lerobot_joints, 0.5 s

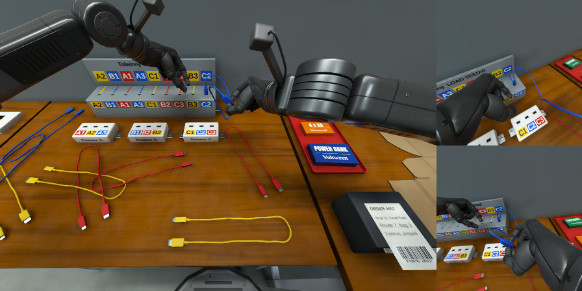R joints 111 42 -81 123 54 -67 121, 540 -23 175, 21 68 -70, 96 -29 1, 0, tips 18 35 106, 19 55 107, 7 45 63, -10 43 56, -22 42 51. L joints 117 39 -87 83 95 -59 49, 647 98 176, -10 -46 -88, -99 12 4, 10, tips 15 -29 125, 15 -65 126, 6 -43 74, -10 -40 66, -21 -39 59. Torso joints 136. Base. Head 0 36. Camera 201 0 423, 64 0 -76, 0 -100 0
{"right_j1.pos": 111.0, "right_j2.pos": 42.1, "right_j3.pos": -81.4, "right_j4.pos": 122.7, "right_j5.pos": 54.2, "right_j6.pos": -67.3, "right_j7.pos": 120.7, "right_grip.pos": 0, "right_thumb_x.pos": 17.5, "right_thumb_y.pos": 35.2, "right_thumb_z.pos": 106.3, "right_index_x.pos": 18.8, "right_index_y.pos": 55.1, "right_index_z.pos": 107.5, "right_middle_x.pos": 6.7, "right_middle_y.pos": 44.7, "right_middle_z.pos": 63.0, "right_ring_x.pos": -10.3, "right_ring_y.pos": 42.8, "right_ring_z.pos": 56.1, "right_little_x.pos": -21.9, "right_little_y.pos": 41.7, "right_little_z.pos": 50.7, "left_j1.pos": 116.9, "left_j2.pos": 38.6, "left_j3.pos": -87.4, "left_j4.pos": 83.2, "left_j5.pos": 94.8, "left_j6.pos": -58.7, "left_j7.pos": 49.5, "left_grip.pos": 11, "left_thumb_x.pos": 14.8, "left_thumb_y.pos": -28.8, "left_thumb_z.pos": 124.7, "left_index_x.pos": 15.1, "left_index_y.pos": -64.5, "left_index_z.pos": 126.0, "left_middle_x.pos": 6.1, "left_middle_y.pos": -43.3, "left_middle_z.pos": 74.3, "left_ring_x.pos": -9.7, "left_ring_y.pos": -40.2, "left_ring_z.pos": 65.9, "left_little_x.pos": -21.1, "left_little_y.pos": -39.3, "left_little_z.pos": 59.2, "t1.pos": 136.0, "forward.pos": 0.0, "left.pos": 0.0, "turn_left.pos": 0.0, "pan.pos": 0.0, "tilt.pos": 35.9}

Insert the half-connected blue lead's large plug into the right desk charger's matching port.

{"right_j1.pos": 112.4, "right_j2.pos": 29.5, "right_j3.pos": -84.0, "right_j4.pos": 119.4, "right_j5.pos": 48.2, "right_j6.pos": -76.9, "right_j7.pos": 133.2, "right_grip.pos": 0, "right_thumb_x.pos": 18.5, "right_thumb_y.pos": 44.4, "right_thumb_z.pos": 102.0, "right_index_x.pos": 20.8, "right_index_y.pos": 45.4, "right_index_z.pos": 101.5, "right_middle_x.pos": 6.7, "right_middle_y.pos": 44.7, "right_middle_z.pos": 63.1, "right_ring_x.pos": -10.6, "right_ring_y.pos": 42.3, "right_ring_z.pos": 55.9, "right_little_x.pos": -21.2, "right_little_y.pos": 40.9, "right_little_z.pos": 51.4, "left_j1.pos": 104.5, "left_j2.pos": 50.5, "left_j3.pos": -76.3, "left_j4.pos": 89.1, "left_j5.pos": 116.6, "left_j6.pos": -56.0, "left_j7.pos": 25.9, "left_grip.pos": 11, "left_thumb_x.pos": 15.0, "left_thumb_y.pos": -28.9, "left_thumb_z.pos": 124.7, "left_index_x.pos": 15.0, "left_index_y.pos": -64.4, "left_index_z.pos": 126.0, "left_middle_x.pos": 5.7, "left_middle_y.pos": -43.5, "left_middle_z.pos": 73.8, "left_ring_x.pos": -9.8, "left_ring_y.pos": -40.0, "left_ring_z.pos": 65.9, "left_little_x.pos": -20.9, "left_little_y.pos": -39.3, "left_little_z.pos": 59.3, "t1.pos": 135.3, "forward.pos": 0.0, "left.pos": 0.2, "turn_left.pos": 0.0, "pan.pos": -0.2, "tilt.pos": 35.9}
